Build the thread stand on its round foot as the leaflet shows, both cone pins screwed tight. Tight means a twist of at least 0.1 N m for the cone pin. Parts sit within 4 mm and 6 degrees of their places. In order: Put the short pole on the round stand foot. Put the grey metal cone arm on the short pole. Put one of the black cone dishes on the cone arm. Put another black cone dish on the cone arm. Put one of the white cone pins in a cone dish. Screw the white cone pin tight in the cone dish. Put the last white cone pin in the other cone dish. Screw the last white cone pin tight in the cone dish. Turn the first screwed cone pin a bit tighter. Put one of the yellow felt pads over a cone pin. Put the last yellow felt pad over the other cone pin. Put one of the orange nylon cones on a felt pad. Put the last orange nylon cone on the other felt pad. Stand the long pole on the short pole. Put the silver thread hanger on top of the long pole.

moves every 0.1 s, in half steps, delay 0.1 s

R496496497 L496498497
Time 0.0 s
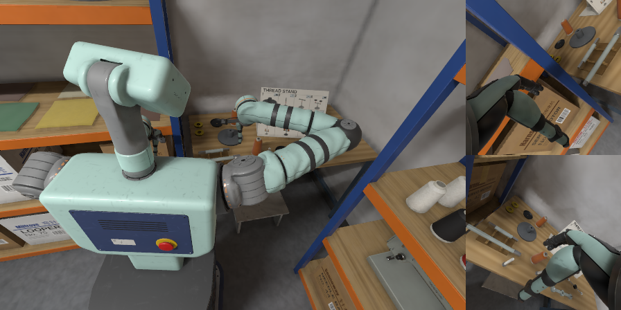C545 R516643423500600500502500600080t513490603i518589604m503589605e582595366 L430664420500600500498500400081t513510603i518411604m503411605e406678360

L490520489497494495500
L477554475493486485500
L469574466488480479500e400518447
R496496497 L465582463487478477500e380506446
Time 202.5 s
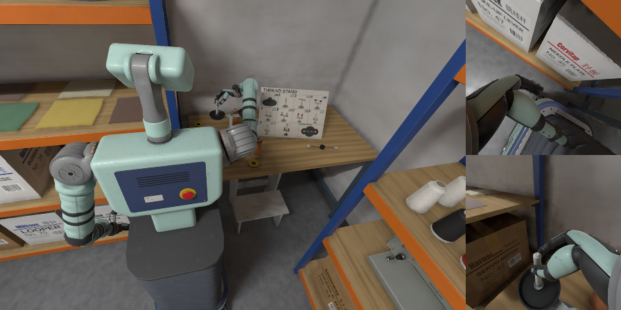C545 R489663511439572466451500587008t513529604i520549606m505549605e528666443 L383790392587543525550419468081t513510603i518411604m503411605e378692336

R501496493500536500500t502517494m499492496
R502496495500534500500m499491496
R502498495500536500500i499493497e486530474
R501498493500536500500t504516494m500490495
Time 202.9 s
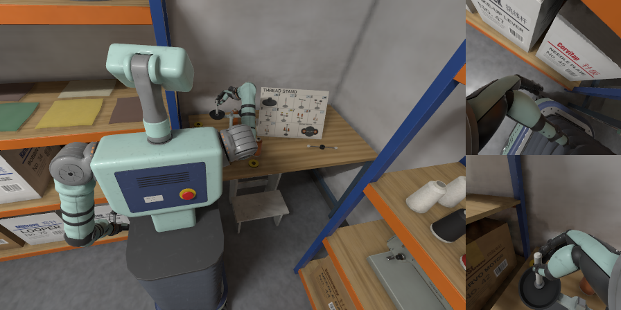C545 R489663510432572484477500597006t511531604i519549605m505549606e528673436 L383790392587543525550419468081t513510603i518411604m503411605e378692336

R499498494500536500500t504517494i499492497
R499498494500534500500t505518493i499491496m499488494
R501498493500534500500t506520491i498490495m499487493
R499498494500536500500t507520491i498489495m499485492
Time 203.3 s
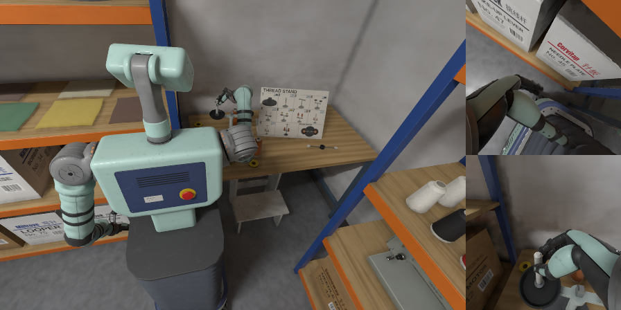C545 R489663510431572503504500600005t510532604i520550605m505550606e524679431 L383790392587543525550419468081t513510603i518411604m503411605e378692336

R499498494501536502500t507520491i497488495e468518479
R499498494501536502500
R497498495498536501500t508519491m496484491e486512484
R497498495500536500500e499508489
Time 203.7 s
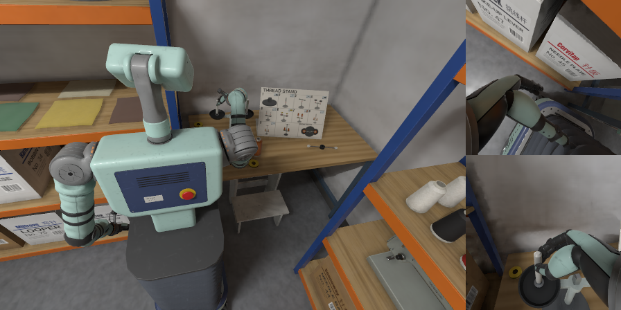C545 R489663510434572522531500595005t510533603i520550605m508551606e519683426 L383790392587543525550419468081t513510603i518411604m503411605e378692336

R500498496500534500500
R500498496500520500500
Rt510517493i497485494m505487494
Rt508515494i497483493m502498500
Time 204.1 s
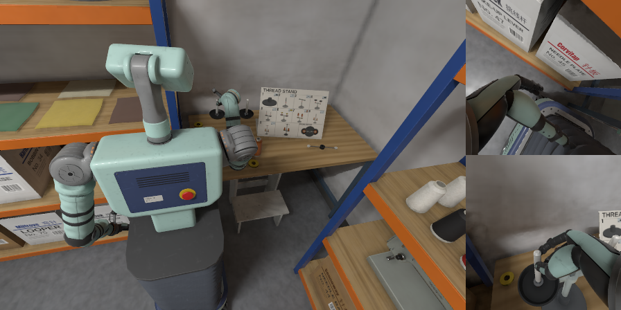C545 R489663510439572534549500587000t511536602i520553606m503539600e517685424 L383790392587543525550419468081t513510603i518411604m503411605e378692336

hold
Rt506517493i496480492m500496499
R501496497
hold
R499494498t507518492i496479491m499496498
hold
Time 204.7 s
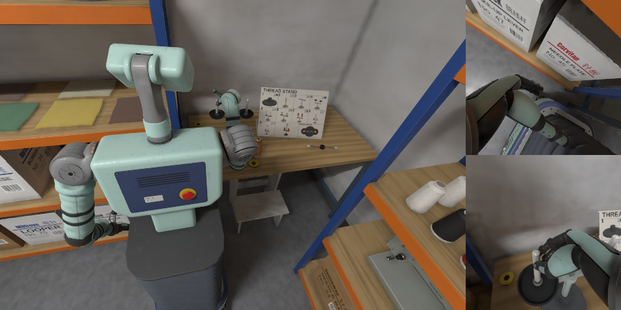C545 R489663510439572534549500587000t513535603i521553606m505539601e517685424 L383790392587543525550419468081t513510603i518411604m503411605e378692336

hold
hold
Rt507518492i489480491
R499494498503494501500t505511496i491486495m500499499
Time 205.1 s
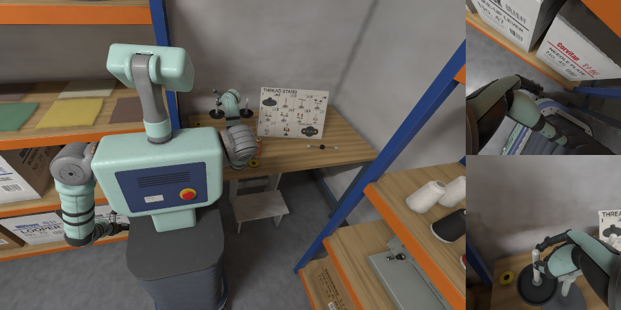C545 R489663510439572534549501587000t513535603i527551605m504538601e516685424 L383790392587543525550419468081t513510603i518411604m503411605e378692336

R499494498503480501500t501502500i499498500m501500500
R500494500500470500500t500499500i502500499m500501500
R503496501500466500500t500499499i502500499m500502500
R504496503501464502500t501498499i501501499m499502500
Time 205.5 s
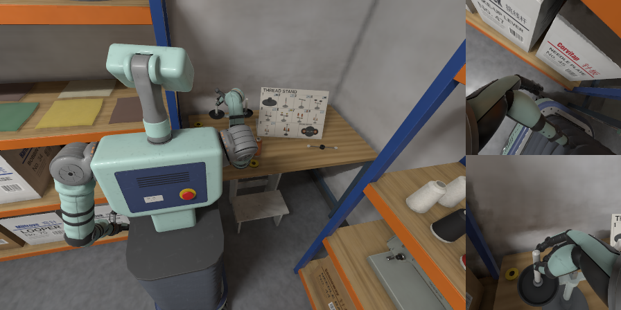C545 R489663510435572523534500594000t513533604i527553606m504539601e520684425 L383790392587543525550419468081t513510603i518411604m503411605e378692336

R503496501501464502500t501498500i501502500m500503501
R501496502500464500500t500491501i499505500m499511503
R501496502502464499500t500486501i496509500m500518503
R501496502500464500500i494506500m501516503
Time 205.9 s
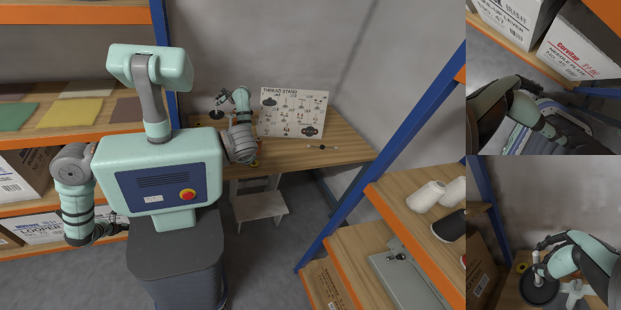C545 R489663510431572504506500600011t513528604i527557606m503546603e526680429 L383790392587543525550419468081t513510603i518411604m503411605e378692336

R501498502500466500500m502514502
R502498504500466500500i497500500m502506501
R501496502500464500500i498500500
R501496502501464502500
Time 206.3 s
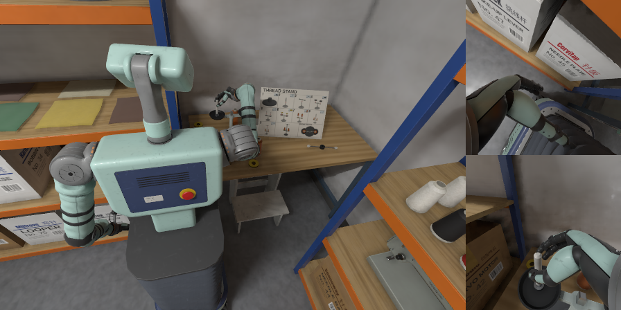C545 R489663510432572485479500598030t513518604i521561606m505561605e530675434 L383790392587543525550419468081t513510603i518411604m503411605e378692336

R501496502501466502500
R498496501500466500500
R498496501502464499500
R498496501502470499500
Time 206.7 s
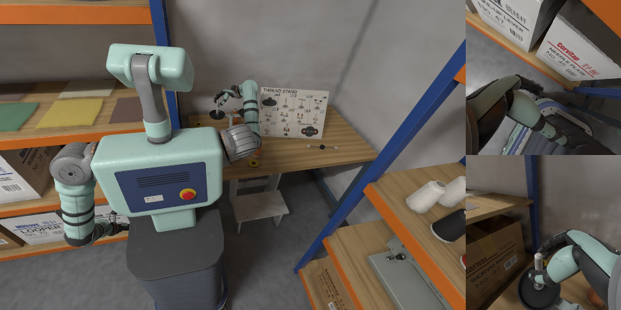C545 R489663510438571468453500589031t513518604i520561606m505561605e532668440 L383790392587543525550419468081t513510603i518411604m503411605e378692336

R500496500500486500500
hold
hold
hold
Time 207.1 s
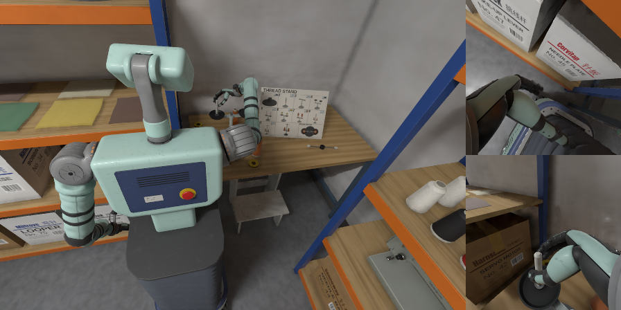C545 R489662511442571462445500583031t513518604i520561606m505561605e532664443 L383790392587543525550419468081t513510603i518411604m503411605e378692336

hold
hold
R497498499t500501501i500498500m500498500
R498496501t500502500
Rt500511498i499494499m500495499e491498504
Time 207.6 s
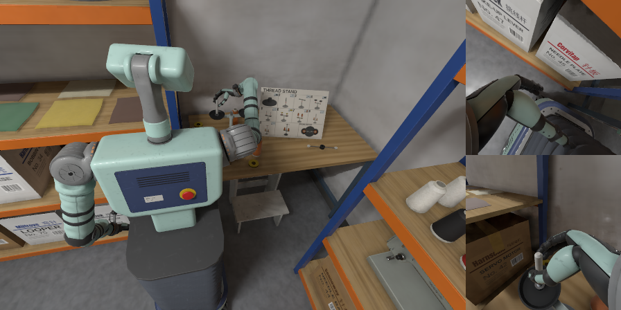C545 R488663511441571462445500583029t513518604i520560606m505560605e532664443 L383790392587543525550419468081t513510603i518411604m503411605e378692336

Rt500504500i500495500m500496500
Rt500503501i500495500m500495500
Rt500501501i500496500m500496500
Rt500503500i500495500m500495500
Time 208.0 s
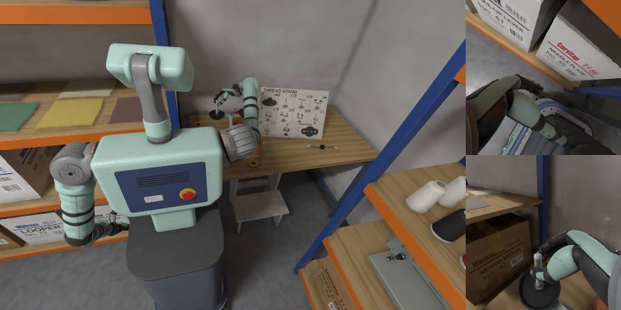C545 R488662511441571462445500584018t513524604i520555605m505555605e531664444 L383790392587543525550419468081t513510603i518411604m503411605e378692336

Rt500504500i500495500m500496500
Rt500504500i500495500m500496500
Rt500504500i500495500m500495500
Rt499500500m500495500
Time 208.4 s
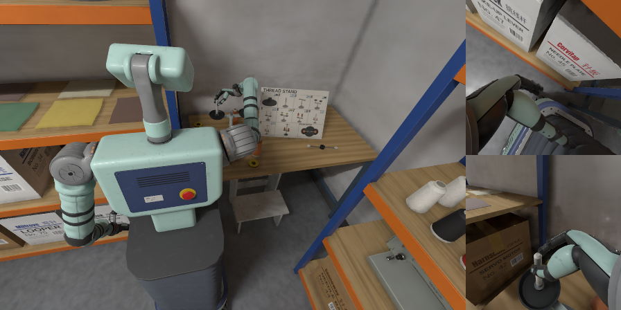C545 R488662511441572462445500584010t513527605i520549606m505550605e531664444 L383790392587543525550419468081t513510603i518411604m503411605e378692336

R499498498500502500500t500506498i500497499m500498499
R500498496500514500500t501517494i498493497m499495497
R502498495500528500500t503527488i497489495m499491494
R502496495500534500500t503527487i497487494m499488493
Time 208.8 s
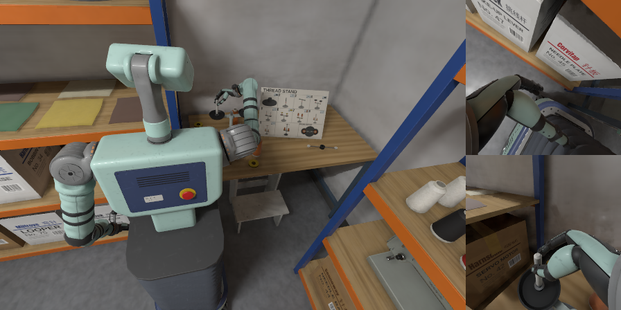C545 R488663511439572466452500587006t513529604i520548605m505549605e531665442 L383790392587543525550419468081t513510603i518411604m503411605e378692336

R501498493500536500500t504525488i498486494
R502498495500536500500e494532472
R502498495500536500500t505524489m500486493
R501498493500536500500
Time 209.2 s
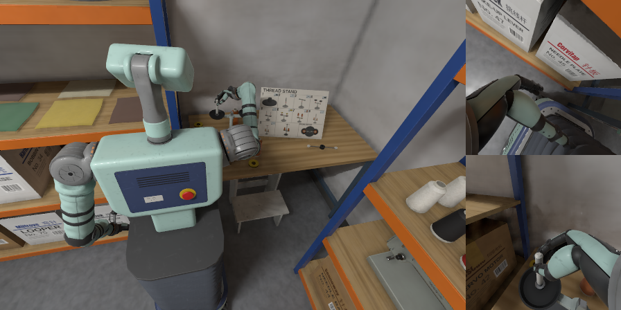C545 R488662511432572484477500597004t511531603i521547605m505550605e531672436 L383790392587543525550419468081t513510603i518411604m503411605e378692336

R501498493500536500500
R499498494498534501500
R499498494501534502500e479522479
R499498494501536502500t507520491i496488494
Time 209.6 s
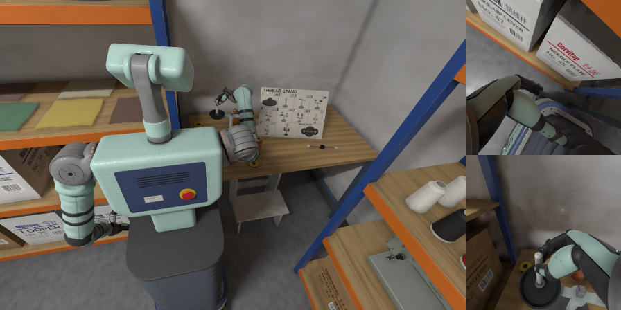C545 R488662510431572503504500600004t510532603i522547605m507551606e530678431 L383790392587543525550419468081t513510603i518411604m503411605e378692336

R499498494500536500500t508522490i495487494m497483491
R500498496500536500500t509523490
R500498496500536500500i496486494
R499500494500536500500m497482490
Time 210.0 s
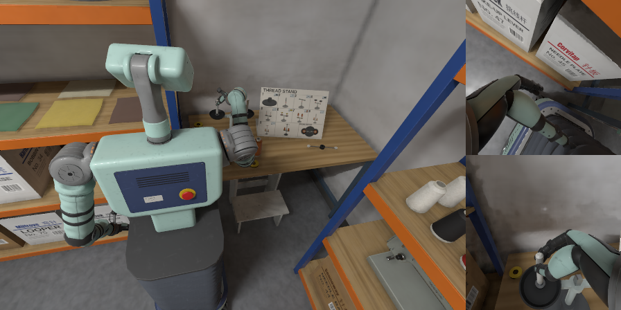C545 R488662510434572522531500595005t510532603i519548605m508551606e525682427 L383790392587543525550419468081t513510603i518411604m503411605e378692336

R500500496500534500500
R501500497500520500500t511522490i498485493
Rm503485492
R502500499500502500500
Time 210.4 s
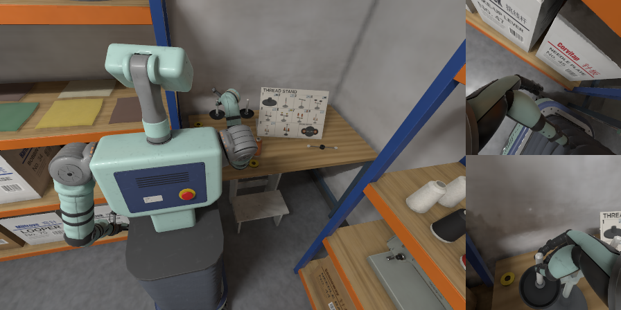C545 R488662510439572534549500587003t509533603i520548606m500550605e519684424 L383790392587543525550419468081t513510603i518411604m503411605e378692336

hold
R501496497i495483492m501484491
Rt508518492i495485494m500486493
R502498499501488502500t504508498i498494498m500494498
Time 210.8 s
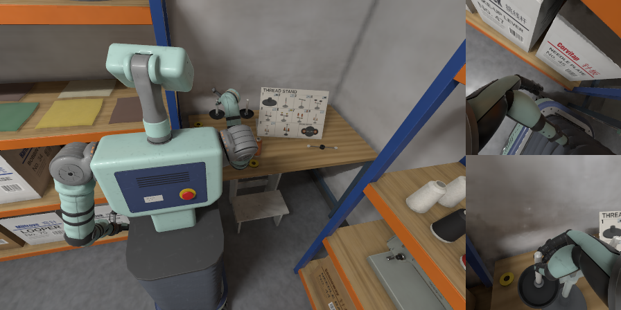C545 R488662510440572534549500587004t511533603i520549606m504550605e519684424 L383790392587543525550419468081t513510603i518411604m503411605e378692336

R503498501499472503500t501500500i501500500m501500500
R504498503498466501500t501499500i502500500m500501500
R504498503500466500500t500499500i501501500m500502500
R503496501501464502500t500498500i500501499m500503500
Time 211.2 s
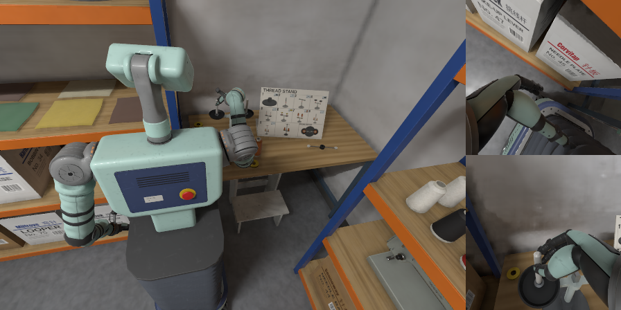C545 R488663510434572521530500595008t511531603i522551607m504551605e523683426 L383790392587543525550419468081t513510603i518411604m503411605e378692336

R503496501501464502500t500496500i500504499m500506500
R501496502500464500500t501487501i501512499m500510500
R501496502500464500500i499510500m501507500
R502496504500464500500t501492501i498506500
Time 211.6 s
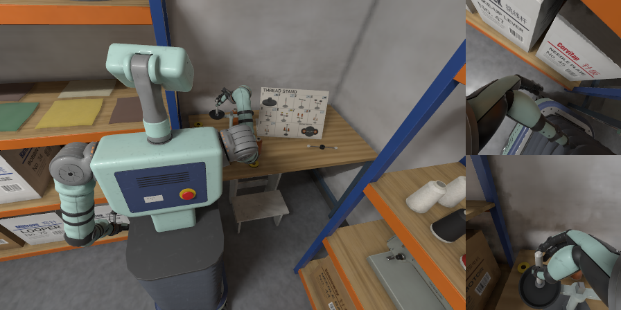C545 R488663510431572502503500600023t512523604i522559606m504559605e529679429 L383790392587543525550419468081t513510603i518411604m503411605e378692336

R502496504500466500500i498501500
R501496502501466502500i499499500e502478523
R500498500501464502500
R498496501502464499500
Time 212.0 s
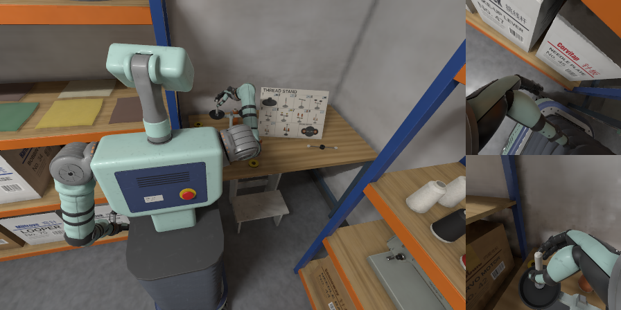C545 R488663511432571483476500597031t512518605i520561606m505561605e532673435 L383790392587543525550419468081t513510603i518411604m503411605e378692336

R499496503502466499500
R499498503500466500500
R498498501500466500500
R500496500500478500500
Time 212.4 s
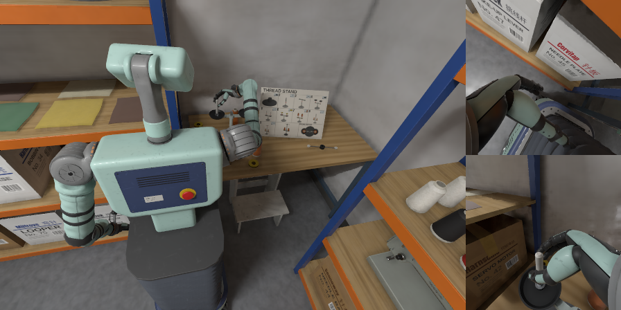C545 R488663511439571466451500587030t512518605i520561606m505561605e532666441 L383790392587543525550419468081t513510603i518411604m503411605e378692336

R501496497500492500500
hold
hold
R500496500t500503500i500497500m500498500
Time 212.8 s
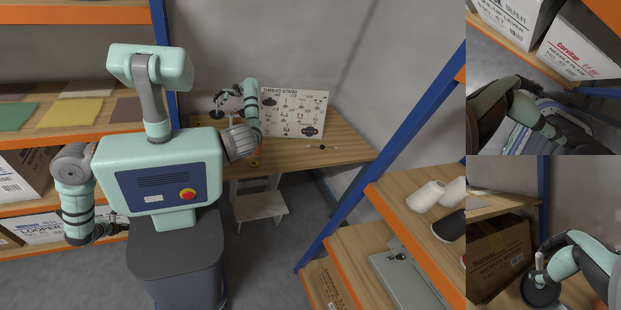C545 R488663511442571462445499583030t512518605i520561606m505561605e532663443 L383790392587543525550419468081t513510603i518411604m503411605e378692336

R499496503t501505499i500497499m500498499
Rt501515496i499492498m500493498
Rt500505500i500495500m500495500
R501498497
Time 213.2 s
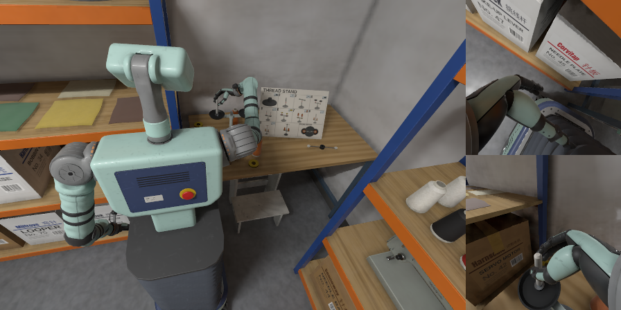C545 R488662512441571462445500583016t513527603i520555604m505556604e532663444 L383790392587543525550419468081t513510603i518411604m503411605e378692336

Rt500498502i500498501m500497501
Rt500502500i500495500m500496500
Rt500504500i500495500m500495500
Rt500505500i500494500m500495500
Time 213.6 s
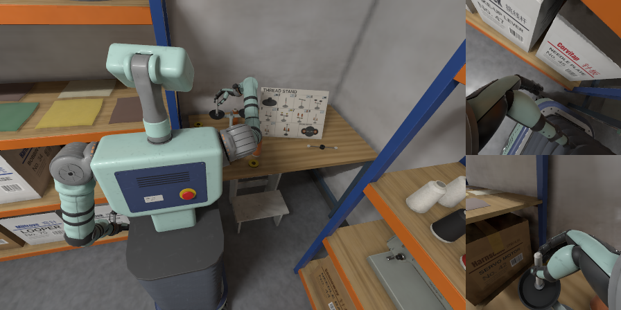C545 R488663511441571462445500583012t513527604i520551605m505552605e532663444 L383790392587543525550419468081t513510603i518411604m503411605e378692336

Rt500504500i500495500m500495500
Rt500503499i499497499m500498499
Rt501516494i498493497m500494497
Rt503527487i497488494m499489493
